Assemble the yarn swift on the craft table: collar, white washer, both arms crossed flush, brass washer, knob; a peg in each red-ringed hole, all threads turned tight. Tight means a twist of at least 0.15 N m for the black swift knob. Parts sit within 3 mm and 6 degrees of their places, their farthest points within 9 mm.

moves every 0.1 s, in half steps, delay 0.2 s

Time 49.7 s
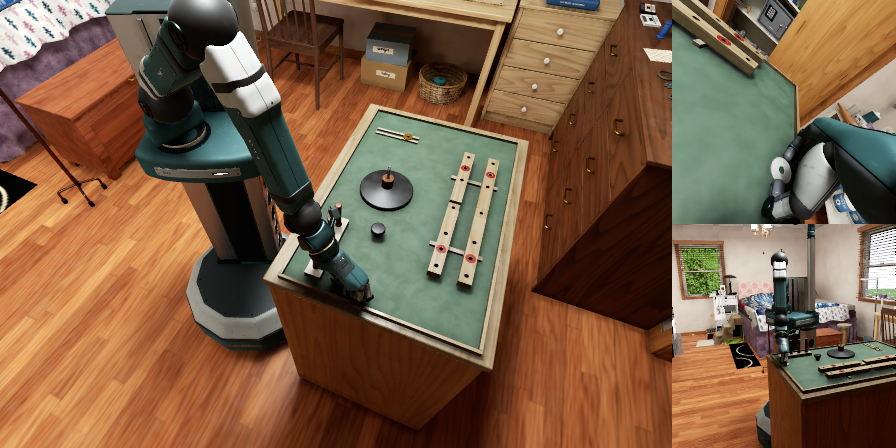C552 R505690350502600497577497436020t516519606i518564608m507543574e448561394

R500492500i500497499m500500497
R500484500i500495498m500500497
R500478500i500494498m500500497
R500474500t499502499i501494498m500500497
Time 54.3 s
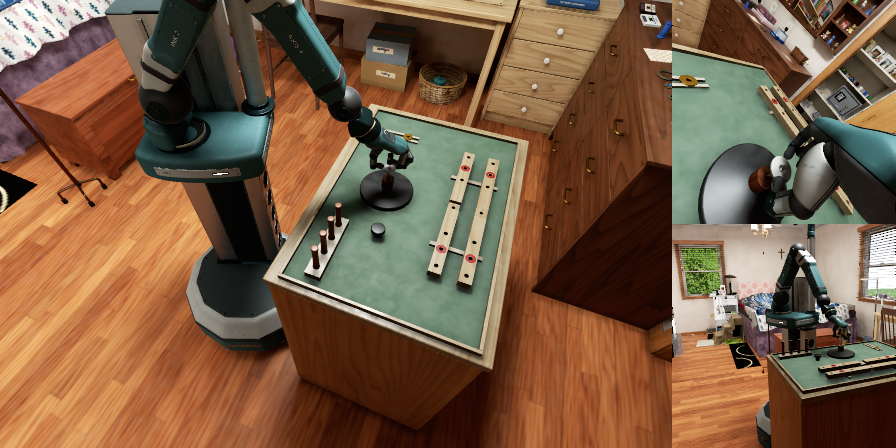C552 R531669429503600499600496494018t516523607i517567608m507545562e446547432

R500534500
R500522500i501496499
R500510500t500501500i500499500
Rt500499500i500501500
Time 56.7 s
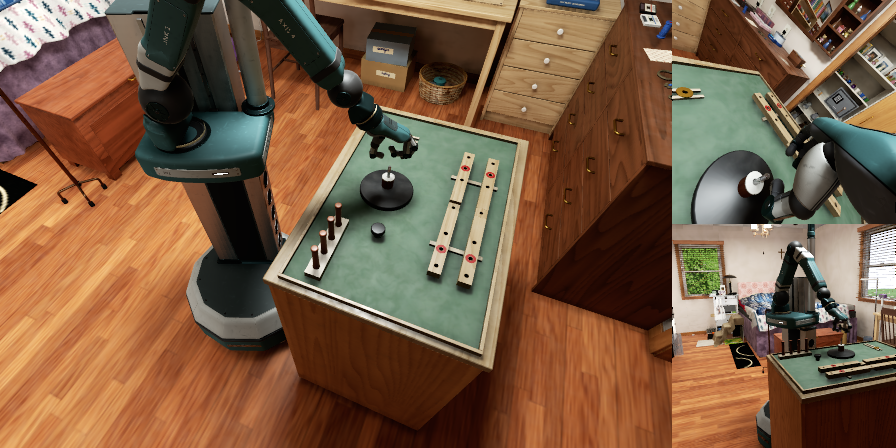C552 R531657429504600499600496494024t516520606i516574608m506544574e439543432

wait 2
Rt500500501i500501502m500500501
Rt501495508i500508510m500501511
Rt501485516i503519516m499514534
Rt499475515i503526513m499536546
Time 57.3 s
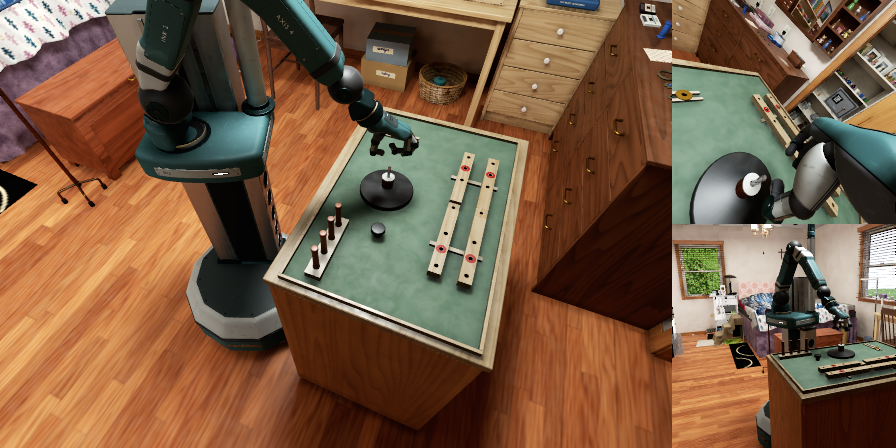C552 R531657429504600499600496494024t516520606i516574608m506544574e438542432

Rt498476508i505521505m501557536
Rt500484502i506511501m501543517
Rt500493500m501526502
Rt499497499i502502500m501512499
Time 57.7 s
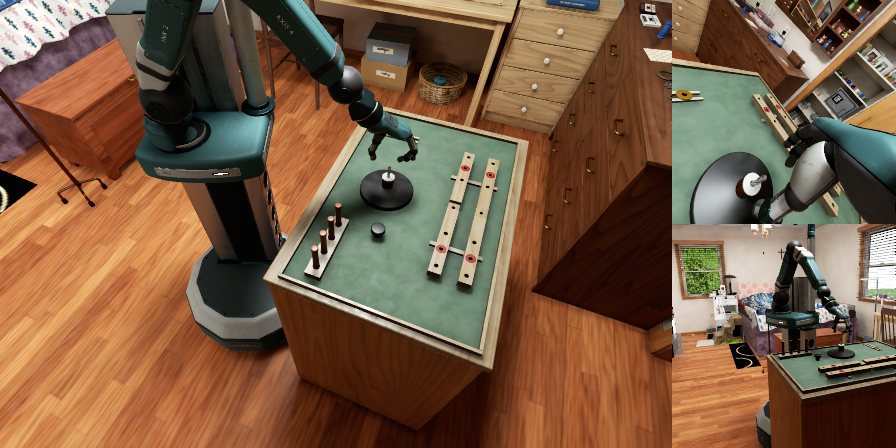C552 R531657429503600499600496494078t516496624i519602625m505577623e438542432

hold
R505496497t499513501i500485501m500488500
R517490494500502500500t500515501i500488501m500487500
R533492490502504499500t500513501i500488500m500488500
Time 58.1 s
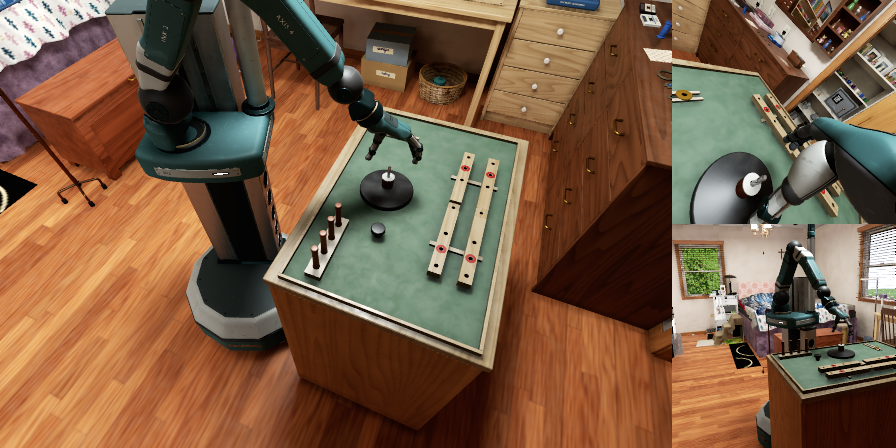C552 R531657429503600499600496494096t515488623i524606624m507605625e438542432

R552498487504508500500i500489500m500488500
R565508482507512501500i500488500m500488500
R569516480509514500500t500502498i500488500m500488500
R566520479509516500500t500509499i500495500m500495500
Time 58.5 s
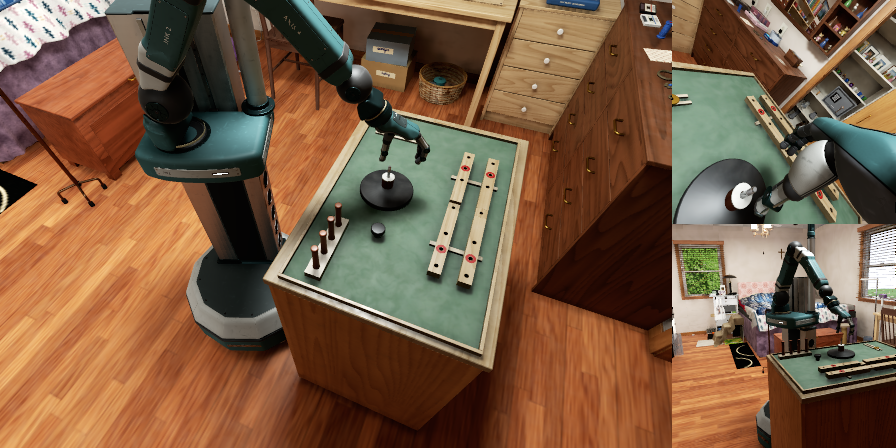C552 R537655427503600500600497491070t515505626i524589625m506589625e442544432

R564522480511516499500t500511500i500495500m500495500
R564524480511518499500t500501500i500499500m500499500
R563528479511518499500t500503500i500495499m500495499
R561530479511516499500t500504500i500499500m500499500
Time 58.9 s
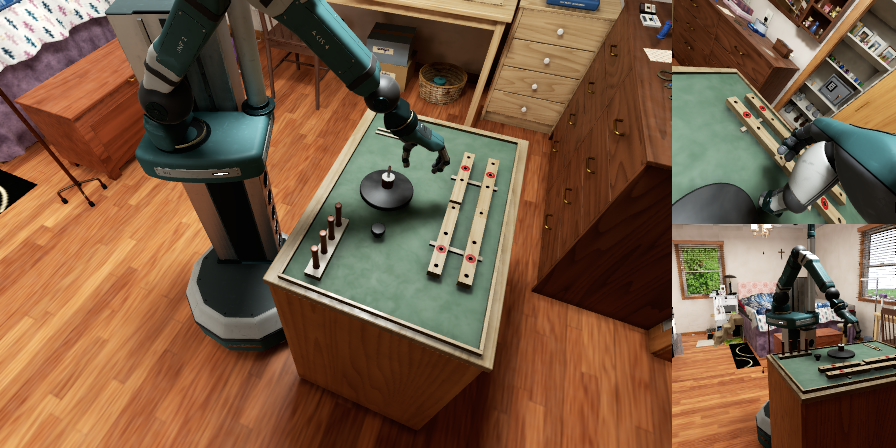C552 R553660423503600508598499478050t515513624i524578625m506578625e455554429

R560532480511516499500
R558534481508514498500t500501500i500500501
R558538481506512499500t500504500i500497500m500498500
R549538486506508499500t500502500i501500500m500501500
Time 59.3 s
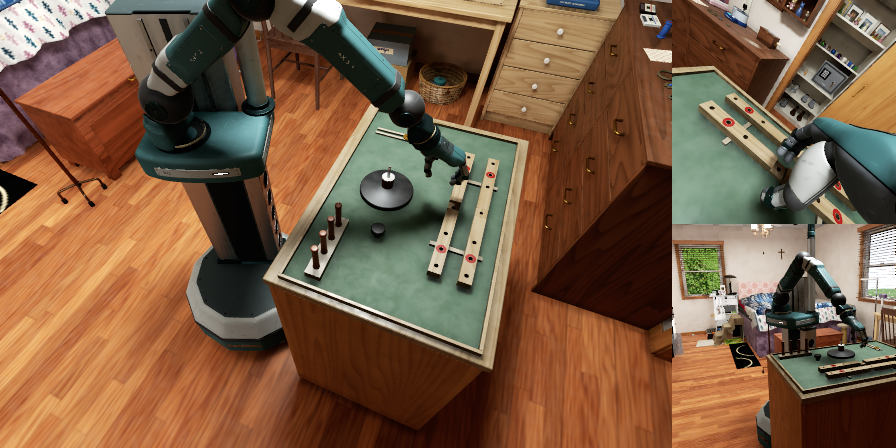C552 R564666420504599514595501468046t515515624i524576625m506576625e463562427

R536536491i500501500m500501500
R520526494501502497500
R507512496
hold
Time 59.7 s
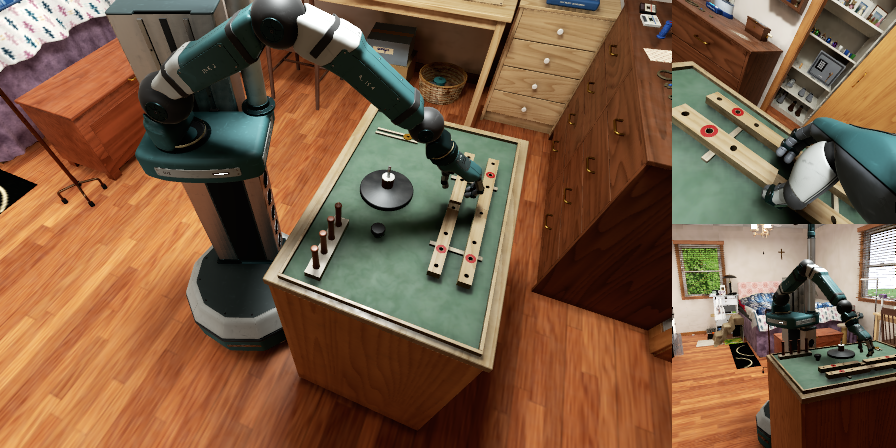C552 R574673417505598518593502462043t515517624i524576626m506576625e471573425

hold
hold
R497510499
R497522499
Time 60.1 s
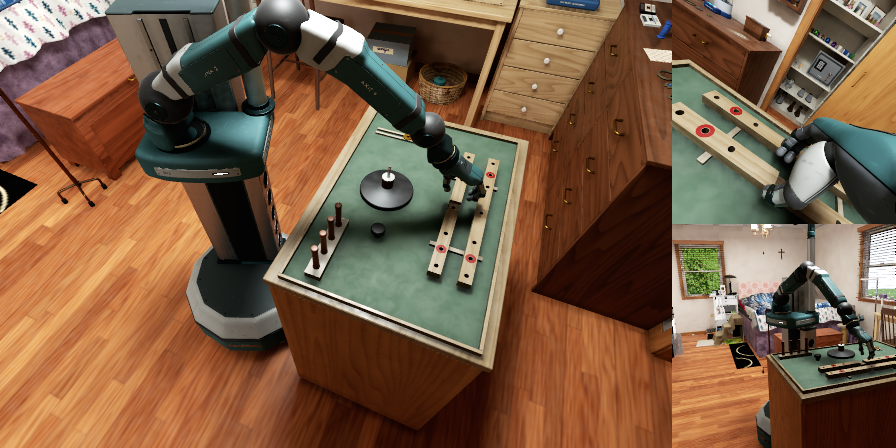C552 R576675417506598518592501462044t515517624i524576626m506576625e472574425

R497530499
R499530498
R499526498
R500520500
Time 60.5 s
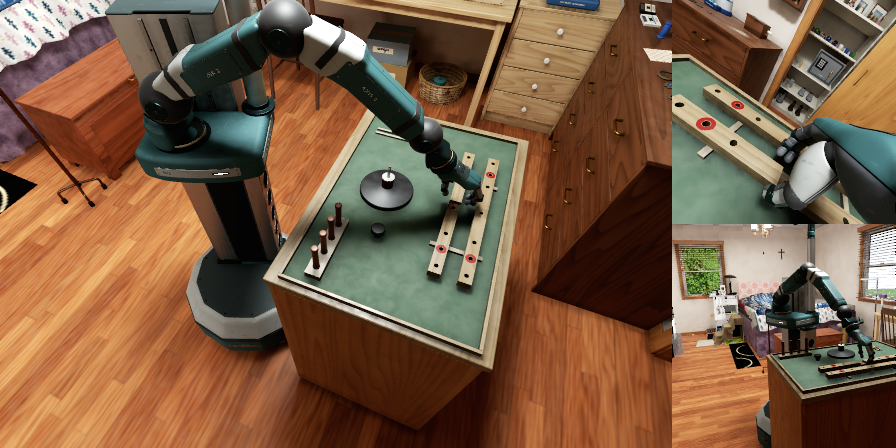C552 R575680416506598518592501462044t515517624i524576626m506577625e473576425

R500510500
hold
hold
Rt500505500i500494500m500495500
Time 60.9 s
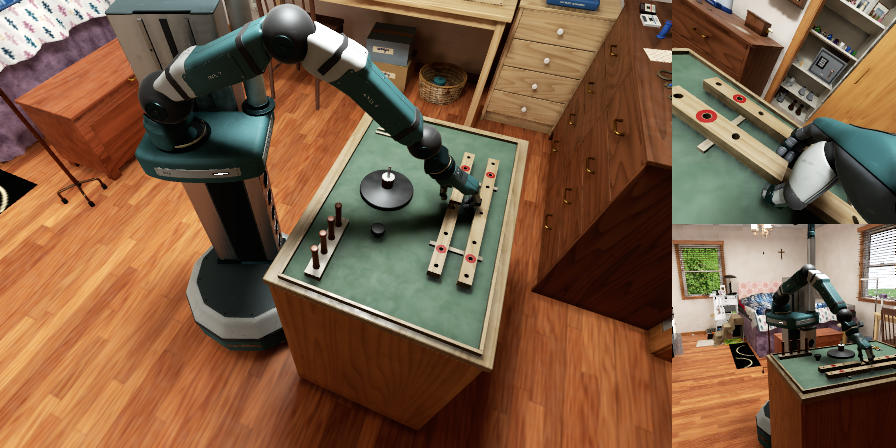C552 R575683416506598518592501462044t515517624i524576626m506577625e474579424

R500500500
Rt500505500i500494500m500495500
Rt500504500i500494500m500495500
Rt500504500i500494500m500495500
Rt500504500i500496500m500495500
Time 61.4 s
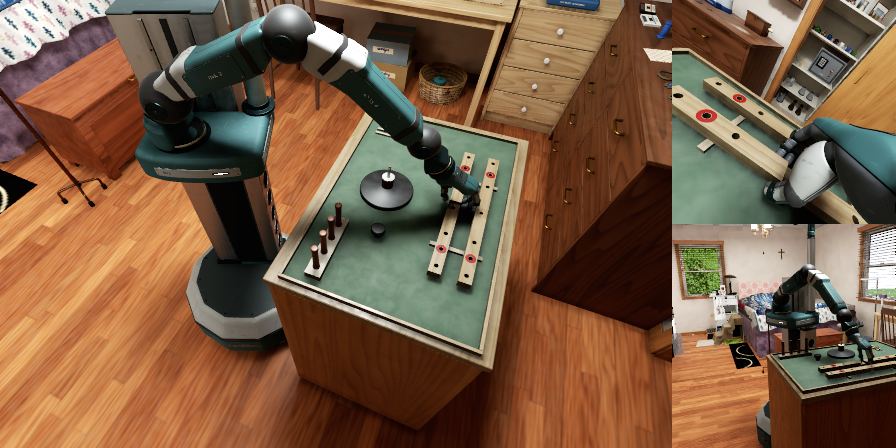C552 R575683416506598518592501462034t515522624i524570626m506572625e474579424

Rt499500500i500500499m500495500
Rt500501500i500498499m500499500
Rt501514497i499491498m500495498
Rt502527491i498485496m499489495
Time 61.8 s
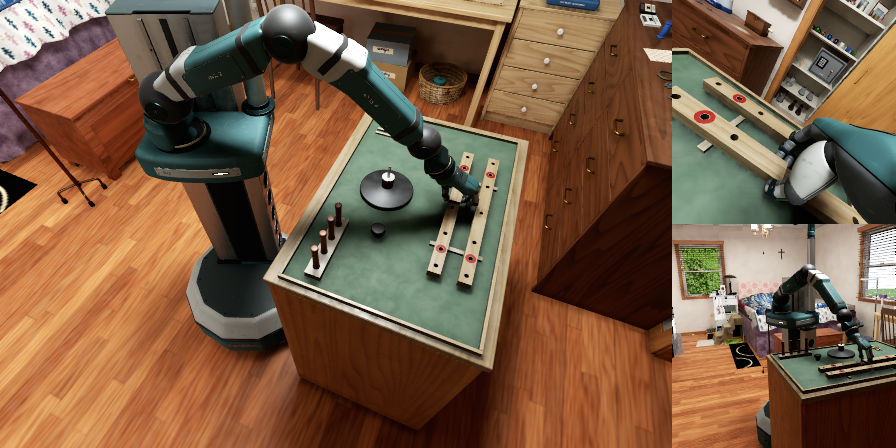C552 R575683416506598518592501462028t515523625i524567625m506566626e474579424

R500498500t504536486i498482494m499485493
R500488500
R500476500i497481493m499484493
R498464501
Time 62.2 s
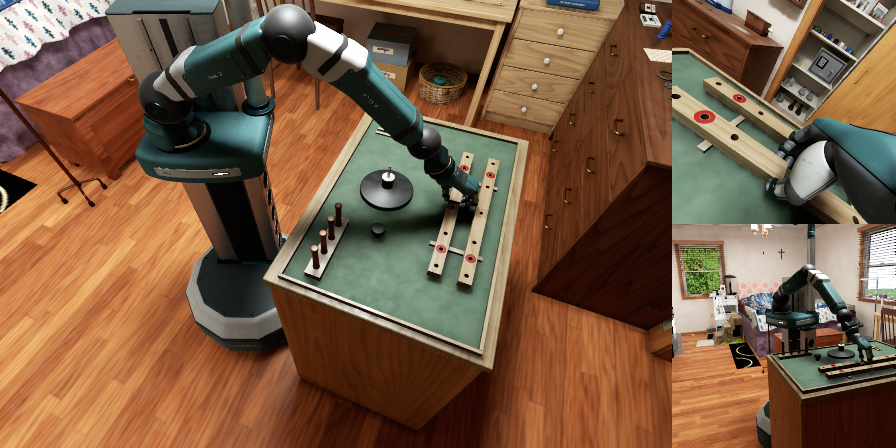C552 R575683416506598518592501462024t515526624i524565625m506566625e474579424

R498454501
R499438498
R499424498
R499418498
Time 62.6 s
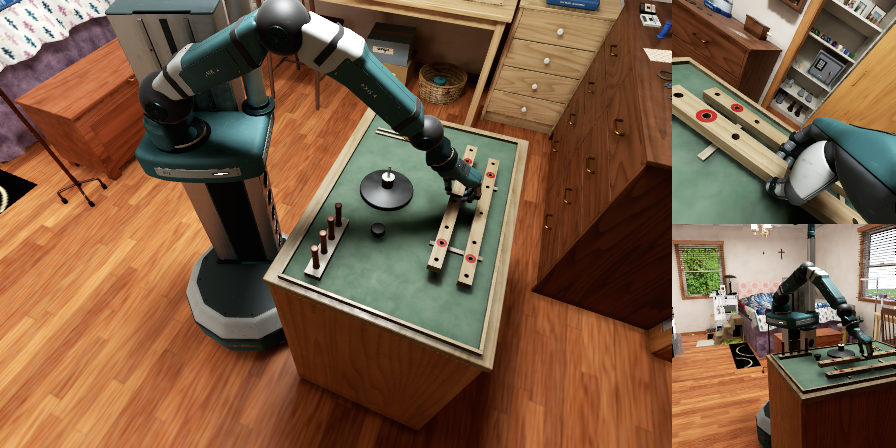C552 R575675417506598518592501462024t515526624i523565625m505565625e472575425

R498420501
R500434500
R500452500
R500476500
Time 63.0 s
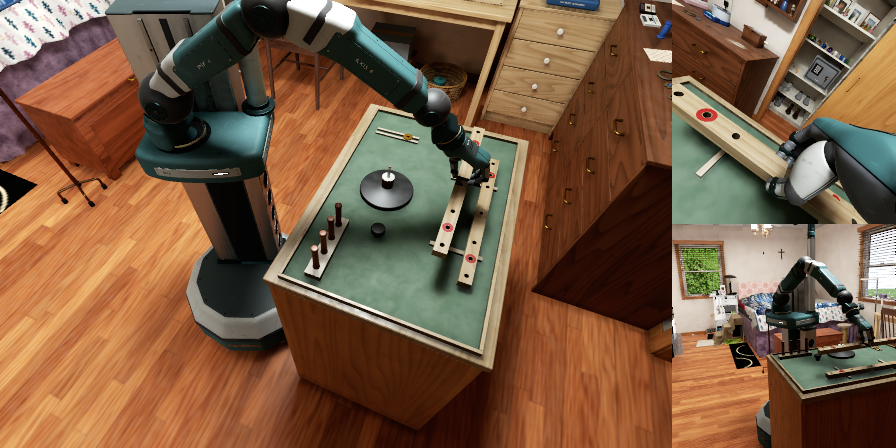C552 R575659416506598518592501462024t515526624i523565625m505565625e467567425

hold
hold
R499498498
hold
hold
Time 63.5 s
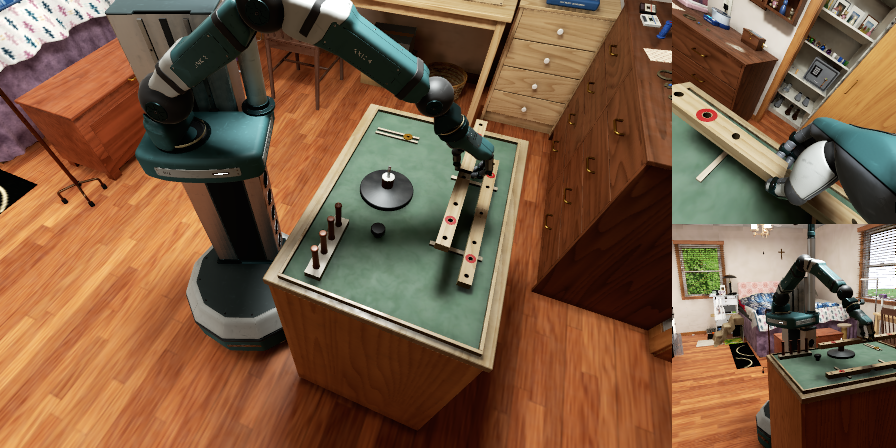C552 R575655417506598518592501462024t515526624i523565625m505565625e465565426

hold
R499498498
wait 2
R487490505
R472482510500498500500t503534486i498480493
R447484520498496501500
R428490530498496501500
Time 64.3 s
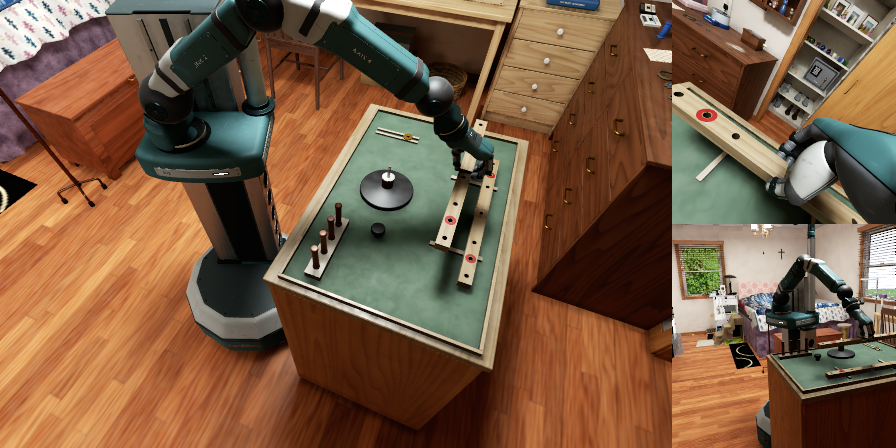C552 R574654417506598518592501462024t515526624i523565625m505565625e463562426

R411498537500494500500
R404502541500494500500
R400508542499494503500
R402512542499492503500
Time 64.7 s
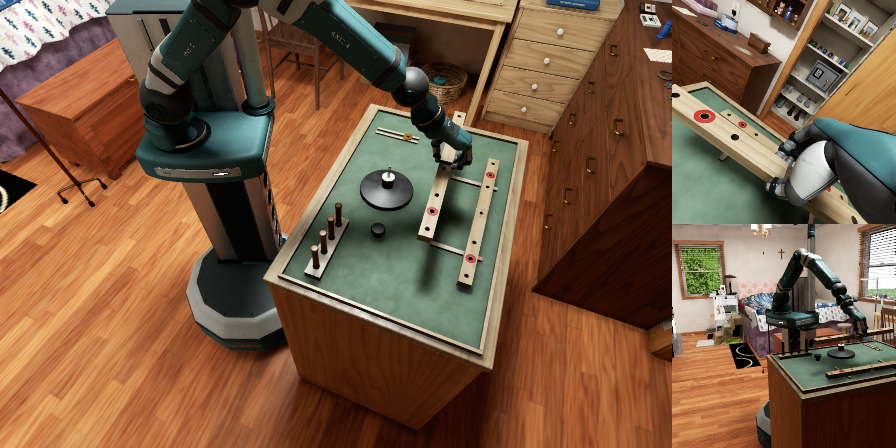C552 R561652422506598518594501465024t515526624i524565625m505565625e455554429

R410516540498492501500
R421518534500494500500
R441522526501496502500
R464522517
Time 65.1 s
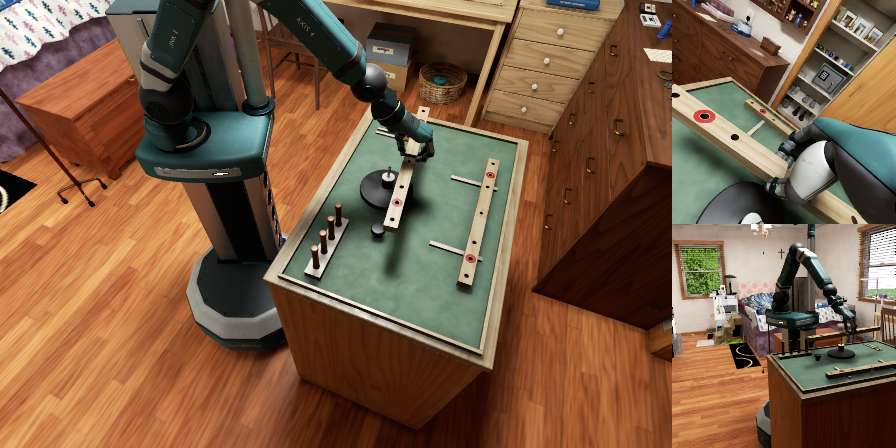C552 R541655431505598517595500470024t515526624i524565625m505565625e444545432

R484514508
hold
hold
hold
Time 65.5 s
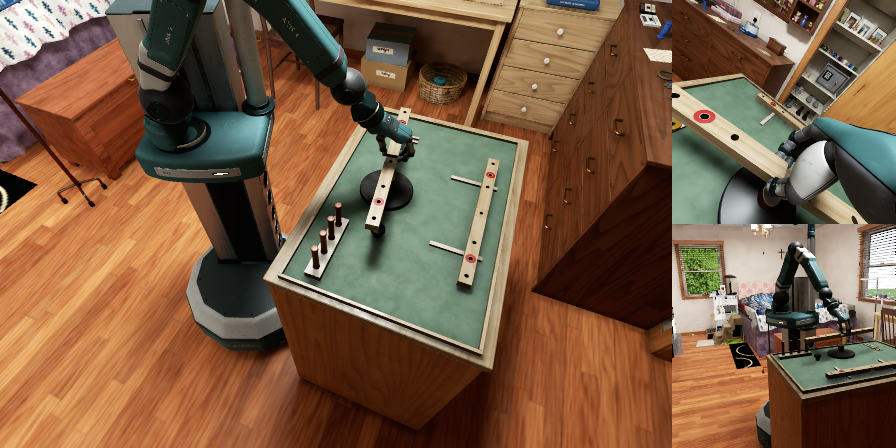C552 R532659435504598518596501471024t515526624i524565625m505565625e440544433

hold
R500506500498498501500
R500514500
R500516500
R500514500m500485494
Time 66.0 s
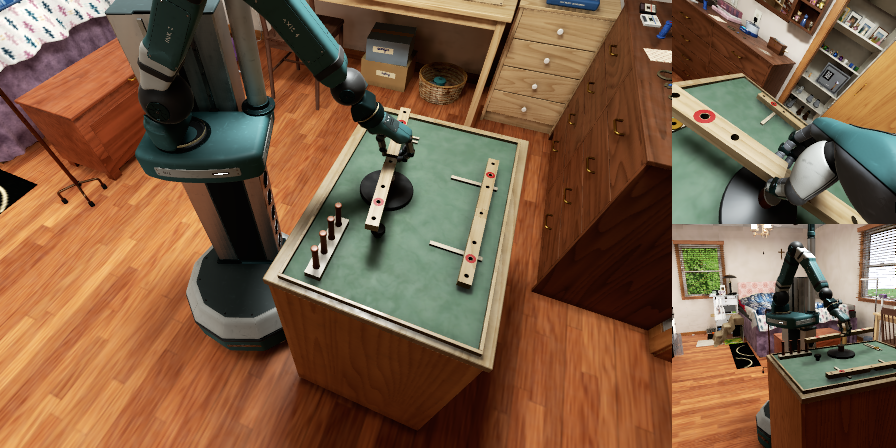C552 R532659435504598518596501472024t515526624i524565625m505565625e441544433

hold
hold
hold
R499510498499500498500
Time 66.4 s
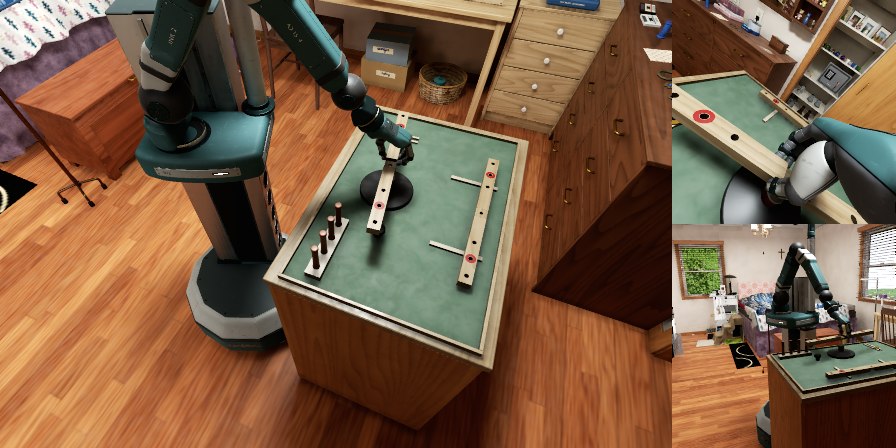C552 R532662435504598517596501472024t514527624i524565625m506566625e443545433

R497520499
R497530499
R499532498
R499528498
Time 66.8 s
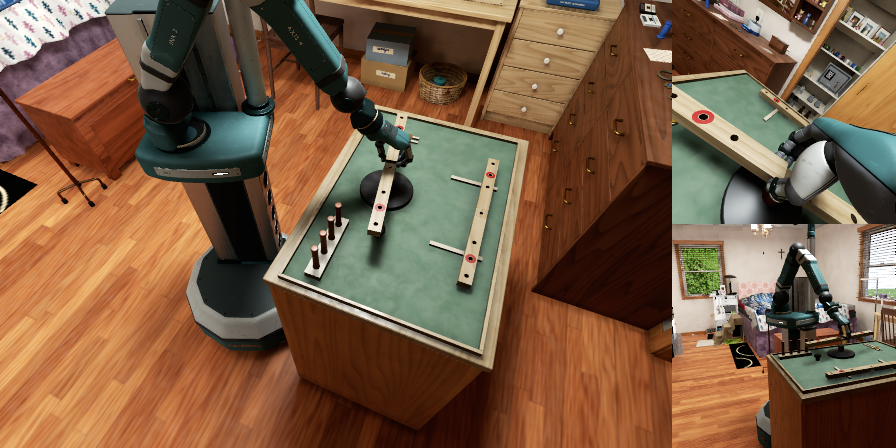C552 R532665435504598517596501472024t514527624i524565625m506566625e445546433

R500520500t503526491i498485495m500488495
Rt501509498i499495499m500496499
Rt500499500i500501500m500501500
Rt500497500i500503500m500503500
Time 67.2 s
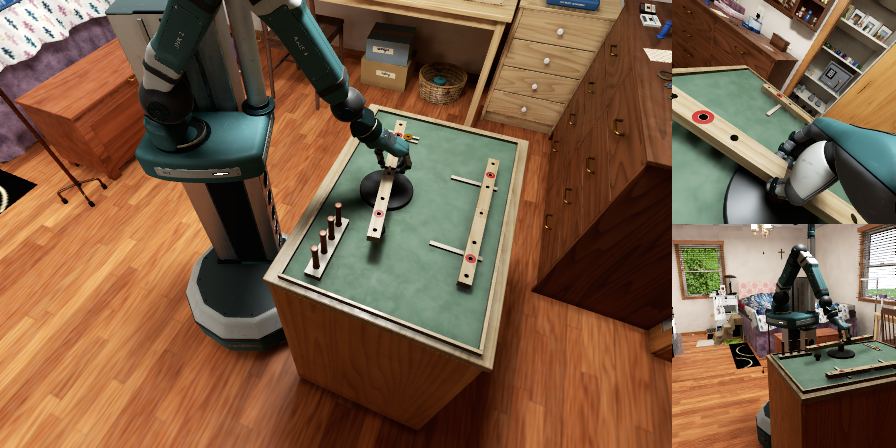C552 R532670435504598517596501472024t514527624i524565625m506566625e448548433

Rt500496500i500505500m500505500
Rt501494500i500508500m500508500
Rt501496500i500506500m500505500
Rt501498500i500503500m500502500
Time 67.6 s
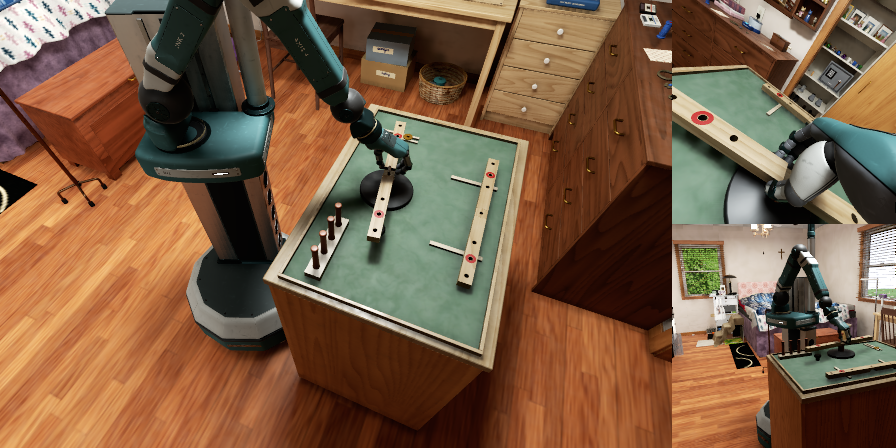C552 R532671435504598517596501472031t514523624i524568626m506569626e448549433

Rt500501500
Rt500501500
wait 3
R502500512498496501500
R505500527498492501500
R508502546498488501500
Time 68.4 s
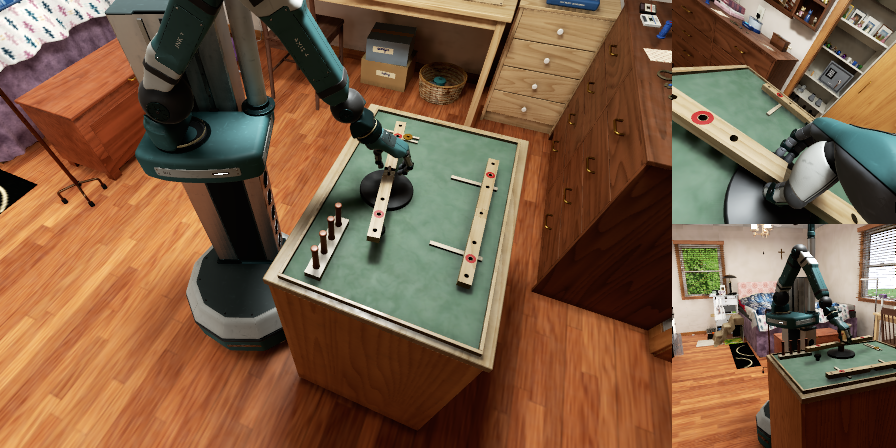C552 R532671435504598517596501472038t515520624i524574626m506574626e448549433

R509502556498484501500
R503502557495480503500
R495502552492478502500
R489500544491478500500
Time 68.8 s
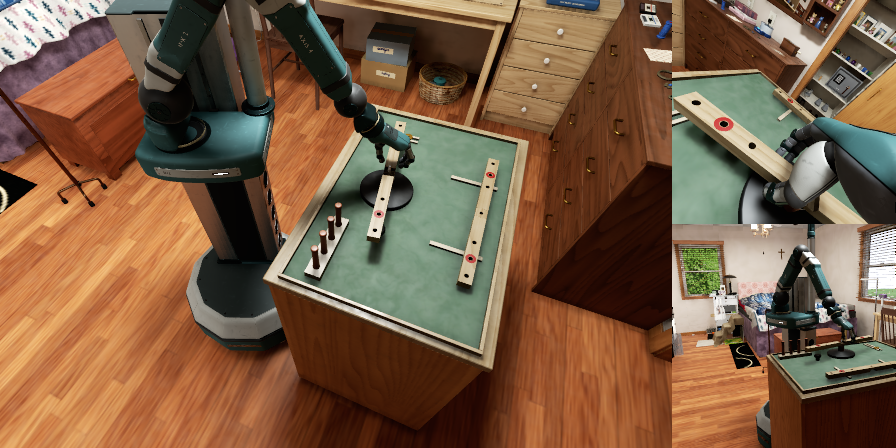C552 R533671443502599516598501480038t515520624i524574626m506574626e450549436

R483500533491480500500
R481500528491480500500
R480500526489480501500
R477500525489478501500
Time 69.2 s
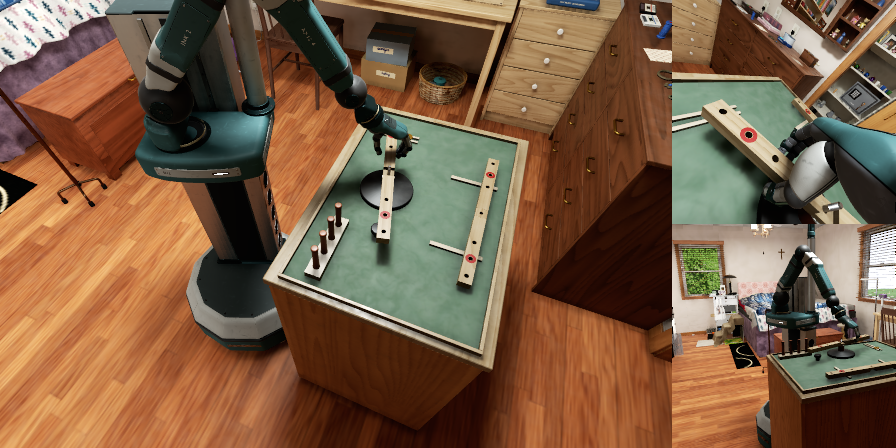C552 R532671451499600510600501496038t515520624i524574626m506574626e449549439

R475500522490480498500
R475500517490482498500
R474500511490482498500
R478500505490482498500
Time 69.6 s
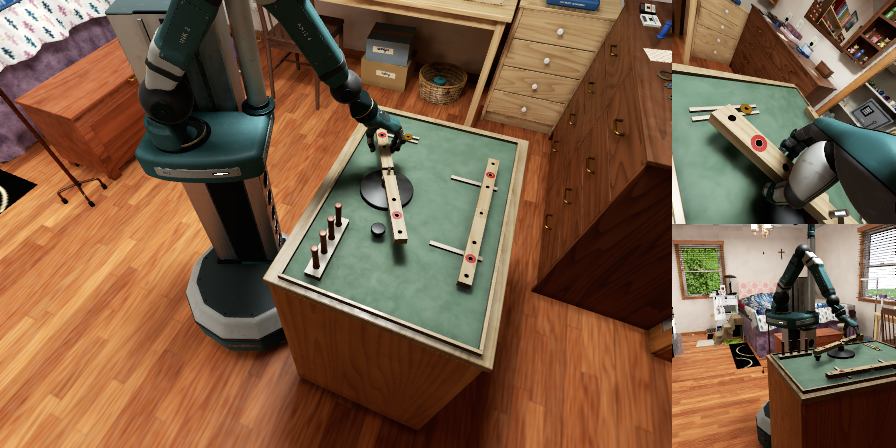C552 R527671456498600502599501510038t515520624i524574626m506574626e447548441

R479500502490484498500
R479498499490484498500
R480498497490484498500
R481500494489486497500
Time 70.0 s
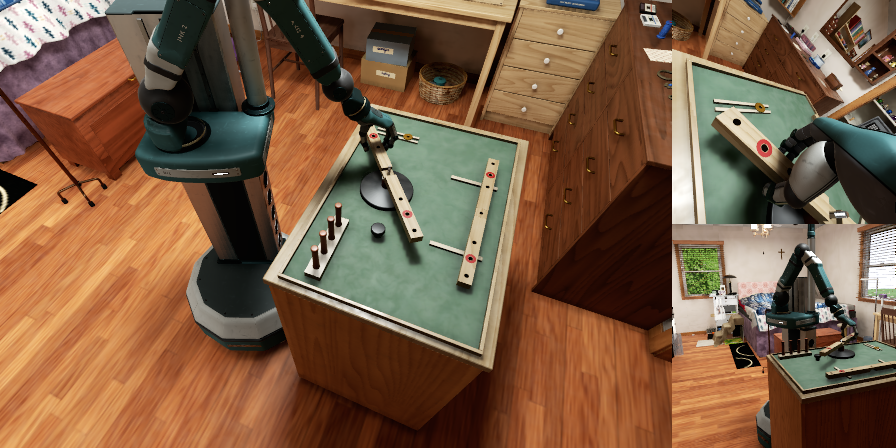C552 R522671457500600493597501524038t515520624i524574626m506574626e444546442

R481500494489486497500
R484500495492488497500
R487498496492490497500
R487500496492490497500
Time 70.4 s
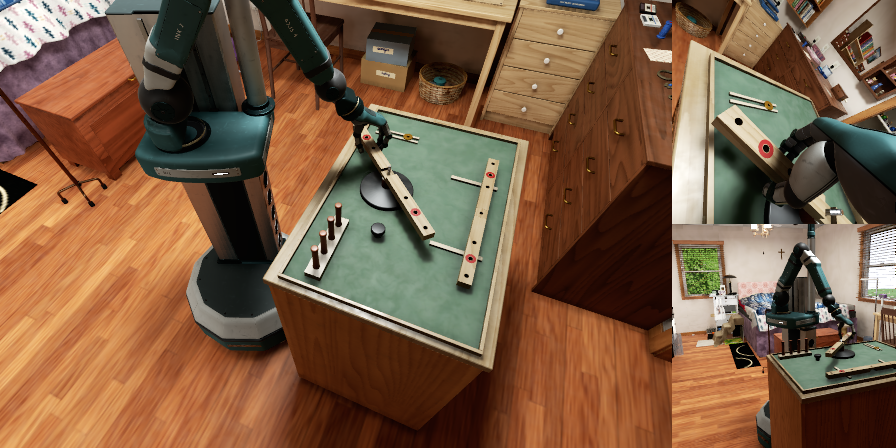C552 R518671455504599486594501534038t515520624i524574626m506574626e442545442

R489500497494492497500
R489500497495492498500
R491500496495492498500
R494498497495494498500
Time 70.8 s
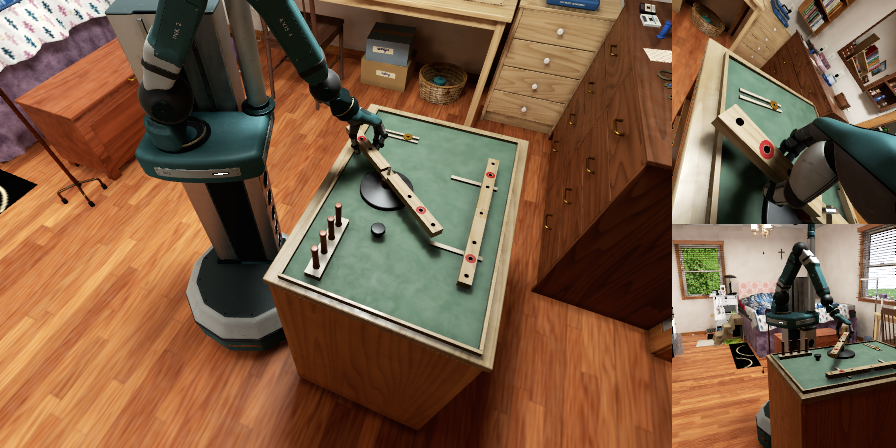C552 R516671455506598482592501539038t515520624i524574626m506574626e441544442

R496498497
R496500497
R497500499500498500500
R497500499499498498500
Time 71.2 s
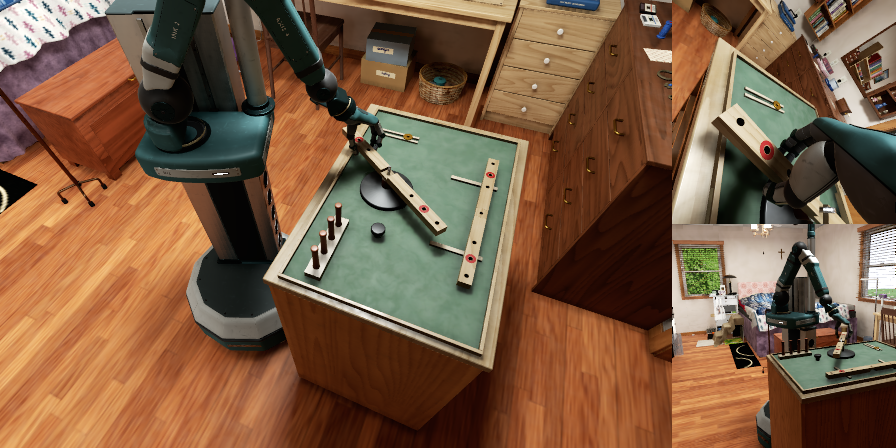C552 R515671454508598479590502543038t515520624i524574626m506574626e440544442

hold
R497500499498498501500
R497500499498498501500
hold
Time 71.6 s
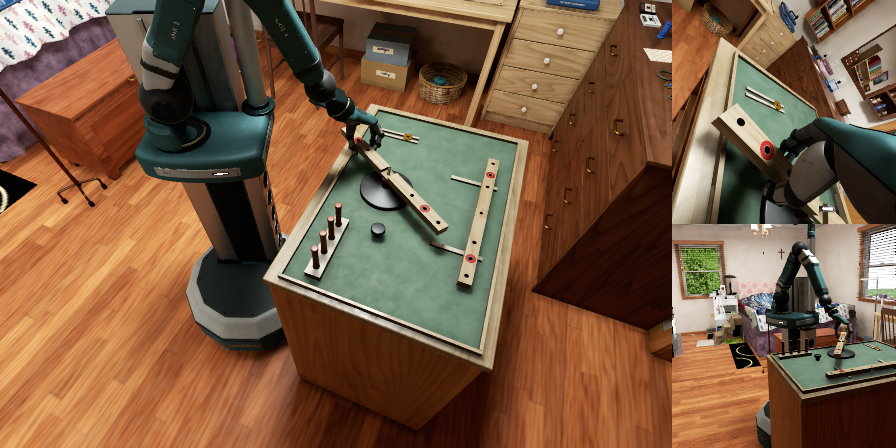C552 R514671454509597479590501544038t515520624i524574626m506574626e440543442

hold
hold
R499500498499498498500
hold
hold
